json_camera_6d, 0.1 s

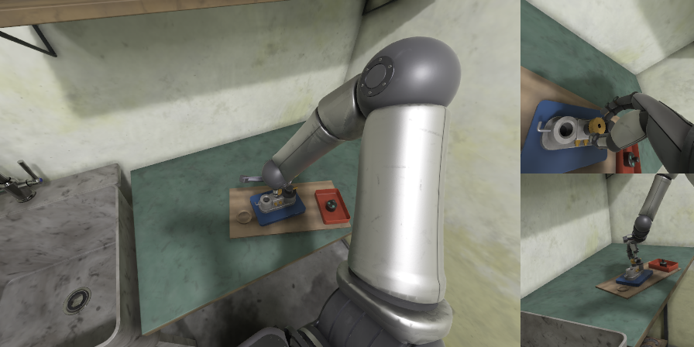R 57 45 677, 0 67 75, 32 -71 63, 34, tips 13 16 105, 20 63 106, 5 62 105, -8 34 55. Base. Head -30 48. Camera 645, 0 -67 -74
{"arm": {"position": [0.057, 0.045, 0.677], "rotation": [-0.949, -0.235, 0.211, 0.316, -0.707, 0.632], "gripper": 0.034, "thumb": [0.013, 0.016, 0.105], "index": [0.020, 0.063, 0.106], "middle": [0.005, 0.062, 0.105], "ring": [-0.008, 0.034, 0.055]}, "base": [0.000, 0.000, 0.000], "head": [-0.524, 0.839]}

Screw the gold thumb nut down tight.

{"arm": {"position": [0.055, 0.048, 0.676], "rotation": [-0.923, 0.285, -0.258, -0.384, -0.685, 0.619], "gripper": 0.034, "thumb": [0.013, 0.015, 0.105], "index": [0.020, 0.063, 0.105], "middle": [0.005, 0.062, 0.105], "ring": [-0.008, 0.034, 0.055]}, "base": [0.000, 0.000, 0.000], "head": [-0.521, 0.839]}
